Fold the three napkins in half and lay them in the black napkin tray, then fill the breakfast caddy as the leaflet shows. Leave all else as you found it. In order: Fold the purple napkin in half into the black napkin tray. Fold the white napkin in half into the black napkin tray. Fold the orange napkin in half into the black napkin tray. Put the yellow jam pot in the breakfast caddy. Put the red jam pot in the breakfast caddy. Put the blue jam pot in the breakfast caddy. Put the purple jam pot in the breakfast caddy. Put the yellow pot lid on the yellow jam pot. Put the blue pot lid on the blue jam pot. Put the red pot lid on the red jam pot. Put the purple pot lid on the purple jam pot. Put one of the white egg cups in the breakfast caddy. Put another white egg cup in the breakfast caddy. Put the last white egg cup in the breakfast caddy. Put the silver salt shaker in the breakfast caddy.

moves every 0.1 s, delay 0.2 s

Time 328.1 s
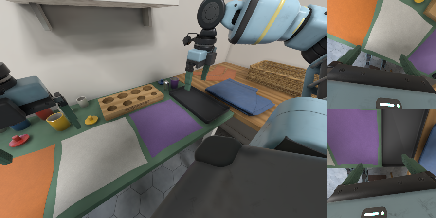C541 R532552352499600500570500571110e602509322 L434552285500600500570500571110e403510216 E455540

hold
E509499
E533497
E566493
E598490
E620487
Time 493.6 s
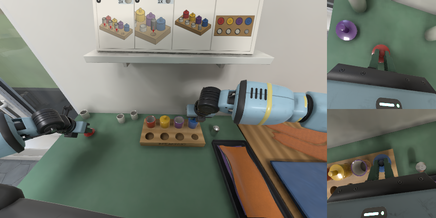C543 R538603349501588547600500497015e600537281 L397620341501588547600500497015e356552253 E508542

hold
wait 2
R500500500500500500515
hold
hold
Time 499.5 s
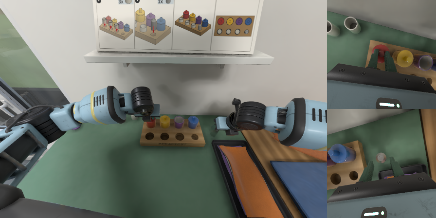C543 R567607335501588547600500497046e624539262 L481603350501588547600500497026e407563303 E508542

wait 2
L500492496
L500484492500500500503
L500484492
L499490494
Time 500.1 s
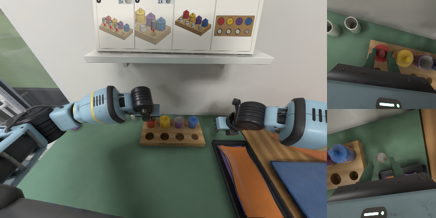C543 R567607335501588547600500497046e624539261 L481602349501588547600500497030e407562303 E508542

L494496497499499500500
L488499500499498500500
L479502501500497500500
L470503501500497500500
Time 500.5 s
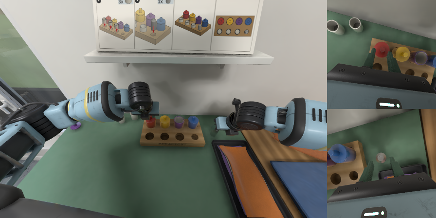C543 R567607335501588547600500497046e624539262 L480597347501588547600500498033e406560303 E508542

L462504501500497500500
L458504501500497500500
L455505501500498500500
L454505501500498500500
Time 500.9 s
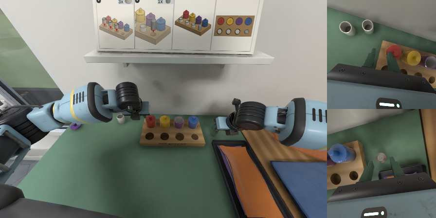C543 R567607335501588547600500497046e624539262 L468598347499588547600500502033e396560298 E508542

L456505501500497500500
L457505501500497500500
L460505501500497501500
L461505501500496501500
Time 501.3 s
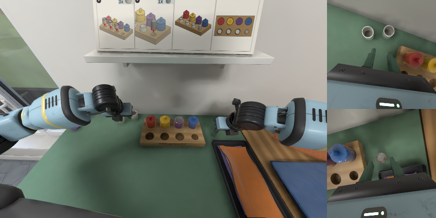C543 R567607335501588547600500497046e624539262 L448600348497588547600500506033e381559288 E508542

L461505501500495500500
L461505501500496500500
L460506500500496500500
L460506500500496500500
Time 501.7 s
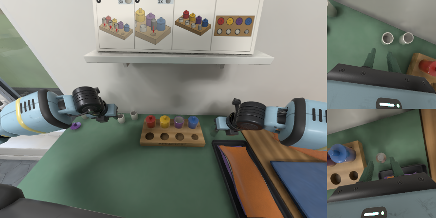C543 R567607335501588547600500497046e624539261 L430603348494588547599500512033e371557278 E508542

L460507501500496500500
L461507501500496500500
L462507501500496500500
L463507500500495500500
